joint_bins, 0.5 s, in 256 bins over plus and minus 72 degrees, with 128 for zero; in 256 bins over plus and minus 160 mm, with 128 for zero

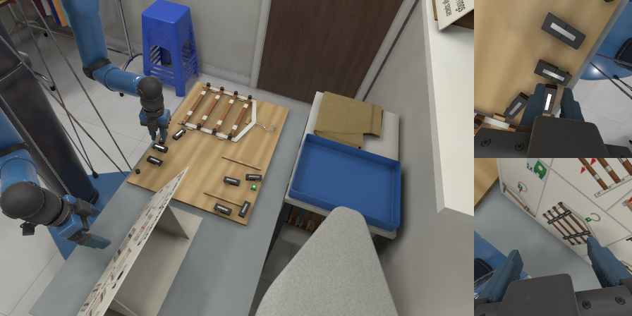R joints 30 -13 134 26 -111 -68, 365 -275 136, 33 29 -90, 75 -66 6, 94. L joints -21 -15 127 -1 -112 -55, 315 129 65, 0 1 -100, -97 -25 -1, 26. Torso joints 670. Base. Camera 770 -511 920, -14 60 -78, 94 33 8

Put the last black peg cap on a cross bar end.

128 128 128 128 128 128 255 90 144 113 128 127 166 71 128 128 128 128
